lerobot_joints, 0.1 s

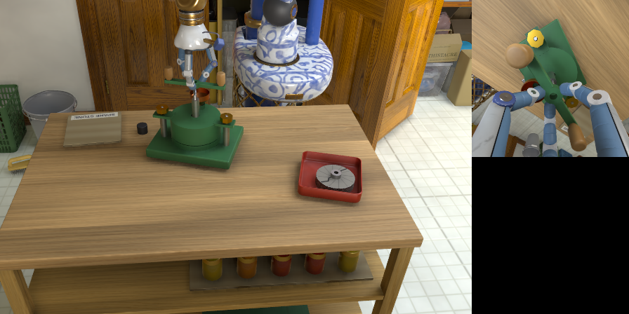R joints 39 25 4 86 2 66 41, 472 -284 201, 7 2 -100, 22 -98 0, 21, tips 0 -16 145, 21 12 147, -14 7 145. Torso joints 523. Base. Camera 1572 -287 761, -80 8 -59, 9 100 2
{"j1.pos": 39.0, "j2.pos": 24.7, "j3.pos": 3.8, "j4.pos": 86.4, "j5.pos": 1.8, "j6.pos": 66.2, "j7.pos": 41.3, "grip.pos": 15, "thumb_x.pos": 0.0, "thumb_y.pos": -16.3, "thumb_z.pos": 145.3, "index_x.pos": 21.0, "index_y.pos": 11.6, "index_z.pos": 147.1, "middle_x.pos": -13.9, "middle_y.pos": 7.1, "middle_z.pos": 144.9, "t1.pos": 523.4, "forward.pos": 0.0, "left.pos": 0.0, "turn_left.pos": 0.0}

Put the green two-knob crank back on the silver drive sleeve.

{"j1.pos": 38.9, "j2.pos": 24.9, "j3.pos": 3.8, "j4.pos": 87.6, "j5.pos": 1.9, "j6.pos": 64.7, "j7.pos": 41.2, "grip.pos": 5, "thumb_x.pos": 0.0, "thumb_y.pos": -2.3, "thumb_z.pos": 138.2, "index_x.pos": -3.0, "index_y.pos": -2.4, "index_z.pos": 133.1, "middle_x.pos": 3.8, "middle_y.pos": 2.5, "middle_z.pos": 135.8, "t1.pos": 523.5, "forward.pos": 0.0, "left.pos": 0.0, "turn_left.pos": 0.0}
